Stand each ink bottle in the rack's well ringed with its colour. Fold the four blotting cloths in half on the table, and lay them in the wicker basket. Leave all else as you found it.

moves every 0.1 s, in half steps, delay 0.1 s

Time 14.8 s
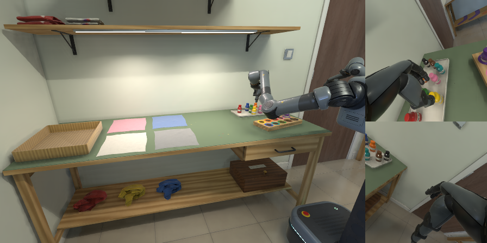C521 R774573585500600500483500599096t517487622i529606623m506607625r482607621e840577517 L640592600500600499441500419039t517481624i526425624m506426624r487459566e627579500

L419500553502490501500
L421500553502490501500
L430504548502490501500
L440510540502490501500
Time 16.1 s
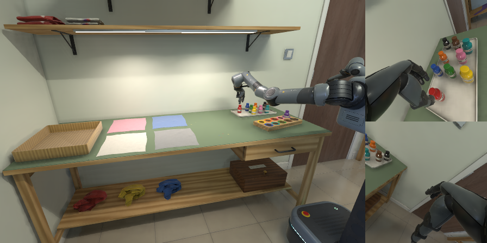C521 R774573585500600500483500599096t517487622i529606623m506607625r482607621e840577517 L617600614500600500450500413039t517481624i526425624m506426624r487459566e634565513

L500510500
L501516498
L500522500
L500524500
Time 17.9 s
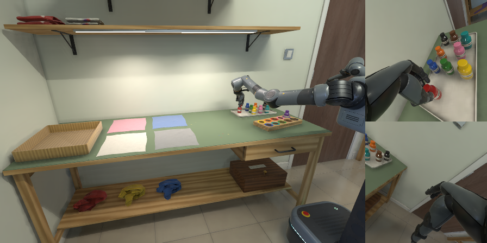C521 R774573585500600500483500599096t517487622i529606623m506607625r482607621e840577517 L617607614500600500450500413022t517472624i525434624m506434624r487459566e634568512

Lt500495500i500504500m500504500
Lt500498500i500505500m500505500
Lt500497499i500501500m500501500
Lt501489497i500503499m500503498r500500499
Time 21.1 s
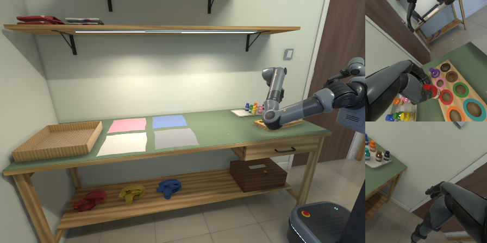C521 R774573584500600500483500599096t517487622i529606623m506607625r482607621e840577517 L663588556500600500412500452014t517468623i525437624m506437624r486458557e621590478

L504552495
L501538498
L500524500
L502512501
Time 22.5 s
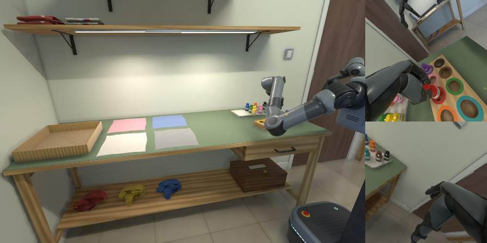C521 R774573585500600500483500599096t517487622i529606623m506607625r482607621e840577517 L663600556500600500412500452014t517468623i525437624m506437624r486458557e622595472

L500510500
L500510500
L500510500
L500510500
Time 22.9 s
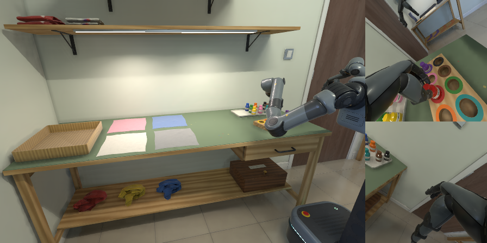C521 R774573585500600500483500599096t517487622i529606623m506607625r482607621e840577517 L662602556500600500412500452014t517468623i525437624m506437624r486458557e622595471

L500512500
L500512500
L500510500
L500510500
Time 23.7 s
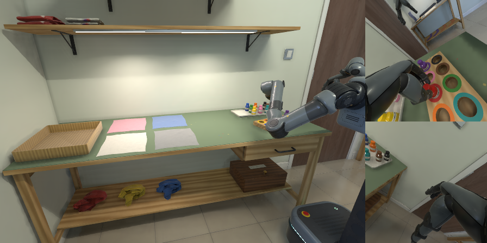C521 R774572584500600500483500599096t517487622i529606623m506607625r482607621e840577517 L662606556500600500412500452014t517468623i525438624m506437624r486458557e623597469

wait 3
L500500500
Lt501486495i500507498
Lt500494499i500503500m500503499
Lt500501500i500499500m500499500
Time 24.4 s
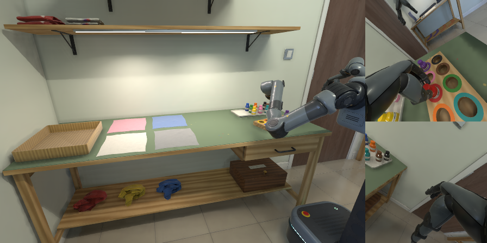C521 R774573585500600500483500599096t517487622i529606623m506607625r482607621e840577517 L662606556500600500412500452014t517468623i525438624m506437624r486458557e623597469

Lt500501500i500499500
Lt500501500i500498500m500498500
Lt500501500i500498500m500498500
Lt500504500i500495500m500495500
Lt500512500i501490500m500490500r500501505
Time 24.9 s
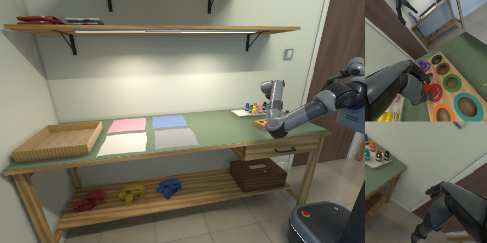C521 R774573585500600500483500599096t517487622i529606623m506607625r482607621e840577517 L662606556500600500412500452021t517471624i525434624m506433624r486458557e623597469

Lt500510500i501492500m500492500r500502506
Lr500502507
Lr500501505
hold
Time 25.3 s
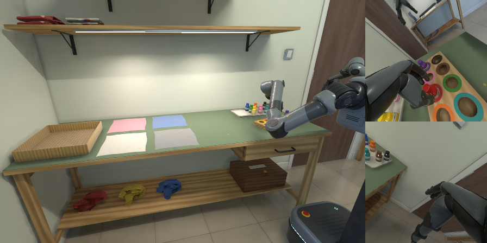C521 R774573585500600500483500599096t517487622i529606623m506607625r482607621e840577517 L662606556500600500412500452039t517481624i526426624m506426624r487460565e623597469

hold
Lr500500501
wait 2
L500494500
L500486500
L501474498
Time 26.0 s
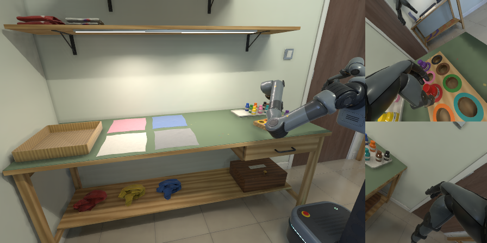C521 R774573585500600500483500599096t517487622i529606623m506607625r482607621e840577517 L663605556500600500412500452039t517481624i526426624m506426624r487460567e622596470

L502464501
L500452511500498500500
L498446525500492500500
L496462550500484500500
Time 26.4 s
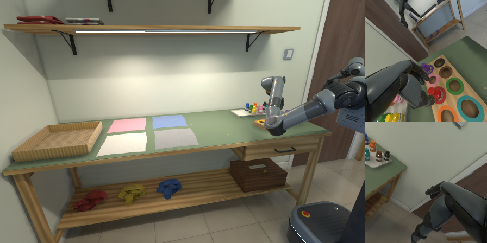C521 R774573584500600500483500599096t517487622i529606623m506607625r482607621e840577517 L663596557500600500413501451039t517481624i526426624m506426624r487460567e621592476

L496482576500478500500
L496494592500474500500
L494496595502472501500
L495498594502470501500
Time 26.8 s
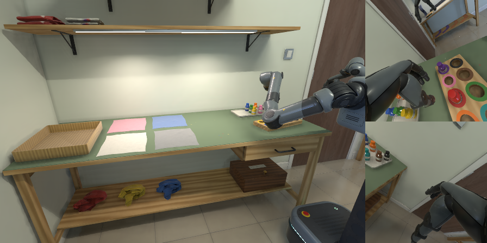C521 R774573585500600500483500599096t517487622i529606623m506607625r482607621e840577517 L661592574500600499422500437039t517481624i526426624m506426624r487460567e624588488

L495500594502470501500
L495500594503472499500
L497502594503472499500
L496508592502472501500
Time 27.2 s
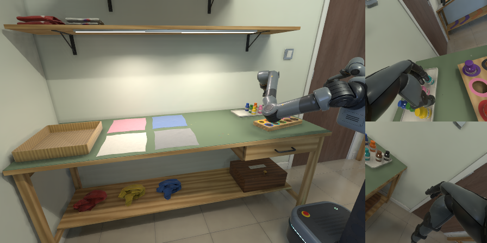C521 R774573585500600500483500599096t517487622i529606623m506607625r482607621e840577517 L660592594500600499437500422039t517481624i526426624m506425624r487460567e629583500

L495516585502474501500
L497536558502482501500
L499556528
L499558508
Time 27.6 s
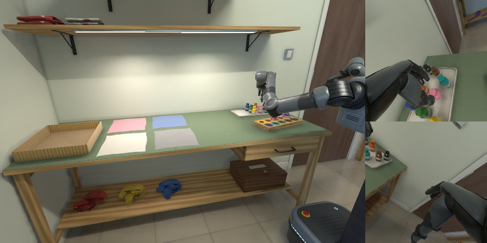C521 R775573585500600500483500599096t517487622i529606623m506607625r482607621e840577517 L659598609500600499450499414039t517481624i526426624m506425624r487460567e635581507

L499546502
L500530500502498501500
L502518501
L501510498
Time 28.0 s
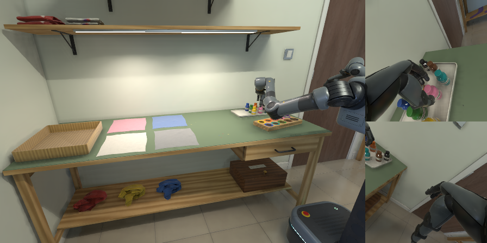C521 R774573585500600500483500599096t517487622i529606623m506607625r482607621e840577517 L659606609500600500450500413039t517481624i526426624m506425624r487460567e636584505

hold
L500498500
hold
hold
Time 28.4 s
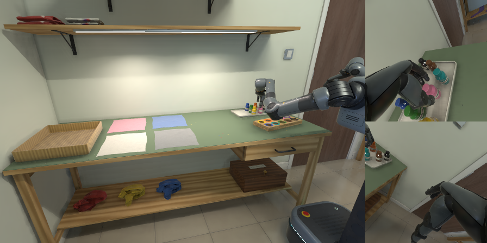C521 R774573585500600500483500599096t517487622i529606623m506607625r482607621e840577517 L659607609499600500450500413039t517481624i526426624m506425624r487460567e635585505

L500500500
Lt500494500i500504500m500505500
hold
Lt500495500i500504500m500505500
Lt500495500i500504500m500505500
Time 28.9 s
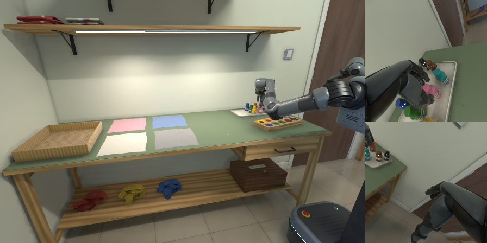C521 R774573585500600500483500599096t517487622i529606623m506607625r482607621e840577517 L659607609500600500450500413030t517476624i526429624m506430624r487460567e635585505

Lt500496500i500504500m500505500
Lt500496500i500504500m500505500
Lt500496500i500504500m500505500
Lt500495500i500504500m500505500
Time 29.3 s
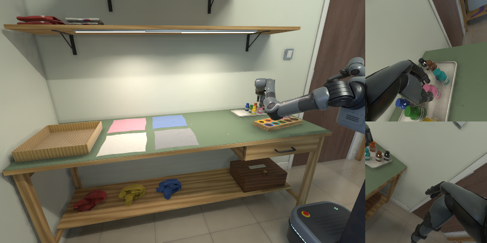C521 R774573585500600500483500599096t517487622i529606623m506607625r482607621e840577517 L659607609500600500450500413019t517471624i525435624m506436625r487460567e635585505

Lt500498500i500504500m500501500
Lt500500499i500504500
Li500505500m500500499
Lt500493499i500501500m500504499
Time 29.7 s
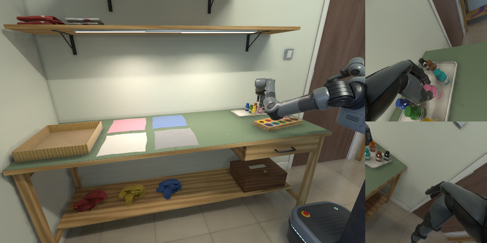C521 R774573585500600500483500599096t517487622i529606623m506607625r482607621e840577517 L659607609499600500450500413017t517471624i525438625m506437625r487460567e635585505

Lt501485497i500503499m500506498r500500498
Lt502483496i500504498m500507498r500500497
Lt501486496m500507497r500500497
L500496500t501486496i499507498m500509497r500500497
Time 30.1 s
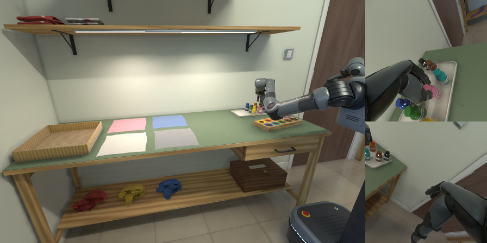C521 R774573585500600500483500599096t517487622i529606623m506607625r482607621e840577517 L659607609500600500450500413014t517469624i525438625m506437625r487460564e635585505

L500490500r500500497
L500476500t501485496r500500497
L501462498m500509496r500500497
L501446498t501484495r500500497
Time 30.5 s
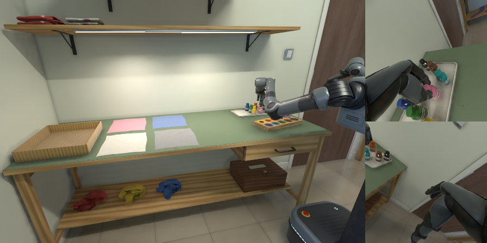C521 R774573585500600500483500599096t517487622i529606623m506607625r482607621e840577517 L659604609500600500450500413014t517469624i525439625m506438625r487460561e635583506

L498432499t502482494i499508497m500510495
L502422490500504500500t502481494r500499498
L508420475500508500500m500511496
L516436452500516500500r500499499
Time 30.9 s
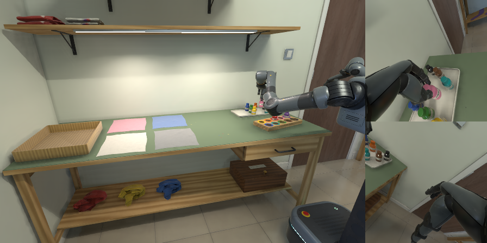C521 R774573585500600500483500599096t517487622i529606623m506607625r482607621e840577517 L659589608500600501449500414014t517468624i525439624m506438625r487459558e634577508

L525466426500526500500r500498499
L532492409498530499500
L532500403497532501500
L534502404497534501500
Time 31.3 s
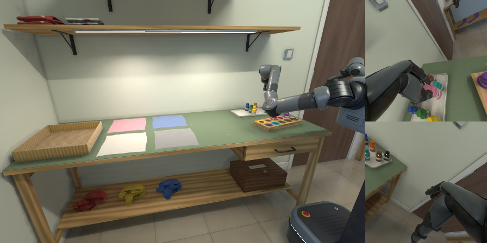C521 R774573585500600500483500599096t517487622i529606623m506607625r482607621e840577517 L665582592500600501434501425014t517468624i525439624m506438625r486457556e629581501

L534502404498534499500
L534504404498532499500
L534508404498532499500
L528524418498528499500
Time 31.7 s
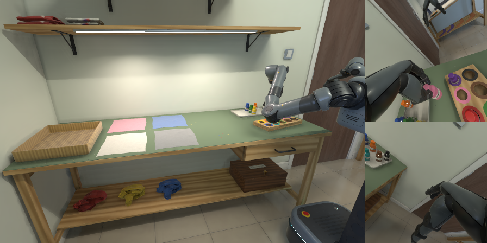C521 R774573585500600500483500599096t517487622i529606623m506607625r482607621e840577517 L673583572500600501418500443013t517468624i525439624m506438625r486457556e625587491

L518548447498520499500
L509560473496510498500e506534466
L507556490
L503542499
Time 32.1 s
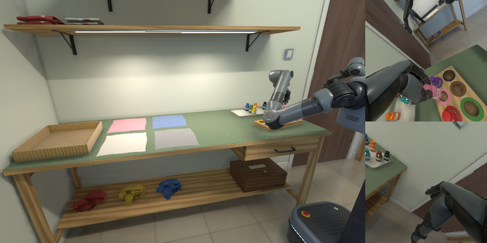C521 R774573585500600500483500599096t517487622i529606623m506607625r482607621e840577517 L676592562500600500412500453013t517468624i525439624m506438625r486457556e626593484

L500528500
L500516500
hold
hold
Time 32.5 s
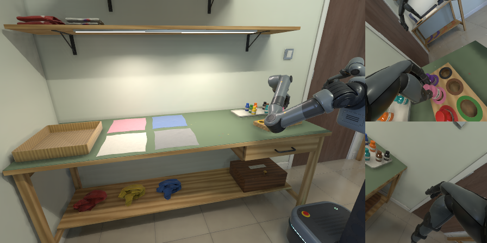C521 R774573585500600500483500599096t517487622i529606623m506607625r482607621e840577517 L677598562500600500412500453013t517468624i525439624m506438625r486457556e626595482

hold
L500500500
L500504500
L502508501m500511495
L502510501
L500508500
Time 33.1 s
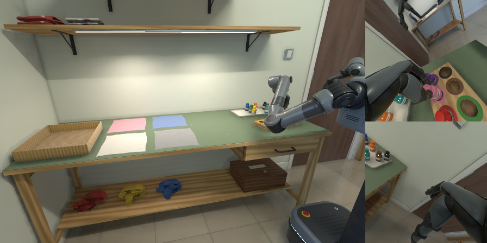C521 R774573585500600500483500599096t517487622i529606623m506607625r482607621e840577517 L677599562500600500412500453013t517468624i525439624m506438625r486457556e626595482

L500508500
L500510500
L500512500
L500510500
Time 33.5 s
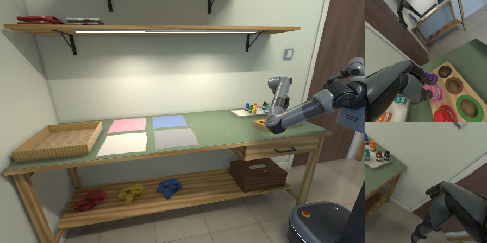C521 R774573585500600500483500599096t517487622i529606623m506607625r482607621e840577517 L677601562500600500412500453013t517468624i525439624m506438625r486457556e627596481

L500510500
L500510500
L500512500
L500512500
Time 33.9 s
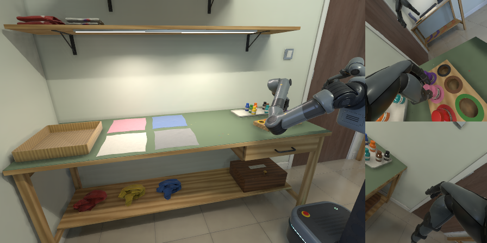C521 R774573585500600500483500599096t517487622i529606623m506607625r482607621e840577517 L677604562500600500412500453013t517468624i525439624m506438625r486457556e627597480

L500510500
L500510500
L500510500
L500500500
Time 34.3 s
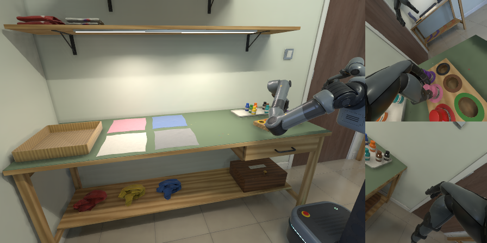C521 R774573584500600500483500599096t517487622i529606623m506607625r482607621e840577517 L677606562500600500412500453013t517469624i525439624m506438625r486457556e627597479

hold
hold
hold
hold
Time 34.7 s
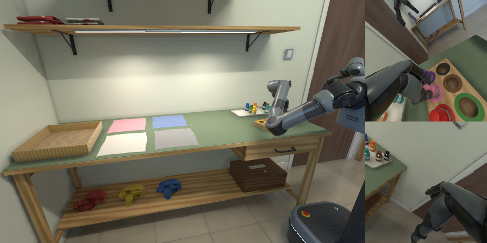C521 R774573584500600500483500599096t517487622i529606623m506607625r482607621e840577517 L677606562500600500412500453013t517469624i525439624m506438625r486457556e627597479

L500500500
Lt501483495i500506498
Lt500492498i500503499m500505498
Lt500501500i500499500m500499500
Lt500501500
Lt500501500i500498500m500499500
Lt500502500i500498500m500498500
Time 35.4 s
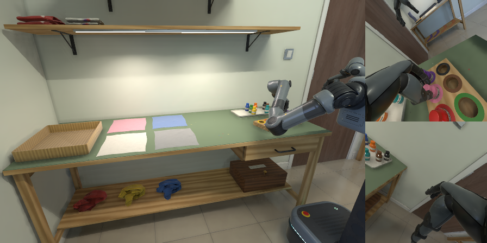C521 R774573585500600500483500599096t517487622i529606623m506607625r482607621e840577517 L677606562500600500412500453017t517471624i525438624m506436625r486457556e627597479

Lt500504500i500496500m500496500
Lt500510499i501491500m500491499r500502504
Lt500509499i501490500m500491499r500501505
Lr500501505
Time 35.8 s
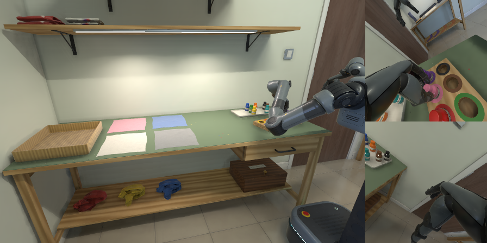C521 R774573585500600500483500599096t517487622i529606623m506607625r482607621e840577517 L677606562500600500412500453031t517477624i526431624m506430624r487458559e627597479

Lt500502500m500497500r500501506
hold
Lr500501504
hold
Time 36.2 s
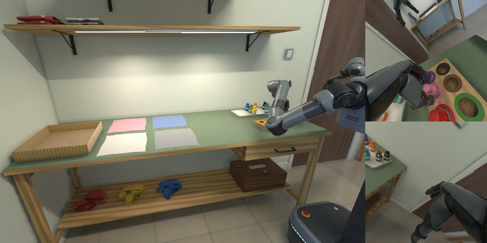C521 R774573585500600500483500599096t517487622i529606623m506607625r482607621e840577517 L677606562500600500412500453039t517481623i526426624m506425624r487460565e627597479

Lr500500501
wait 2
L500494500
L501486498
L501472498
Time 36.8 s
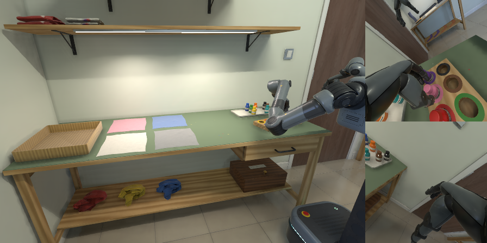C521 R774573585500600500483500599096t517487622i529606623m506607625r482607621e840577517 L677604562500600500412500453039t517481623i526426624m506425624r487460567e627597480

L499460502
L495450513500498500500
L489448530500492500500
L482464558500486500500
